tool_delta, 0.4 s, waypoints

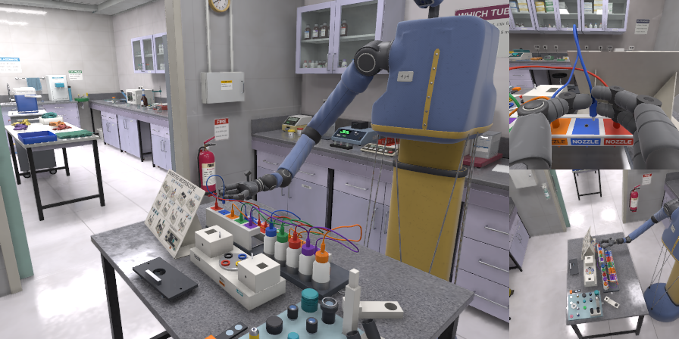R -139 518 1415, -77 5 -64, -63 5 77, 2, tips 0 -15 158, 15 5 160, -15 14 162. Base. Camera 690, 0 27 96, 100 1 0

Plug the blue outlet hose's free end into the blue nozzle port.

R489501503500499500498t500504499i500497498m500494497 B500500500
